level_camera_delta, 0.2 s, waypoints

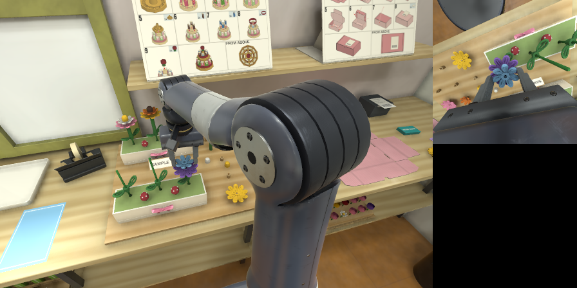R -95 443 431, -2 100 1, -98 -2 -19, 54. Base. Head -14 41. Camera 634, 0 66 75, 100 0 0

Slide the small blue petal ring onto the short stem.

R500509500500500500496 B500500500
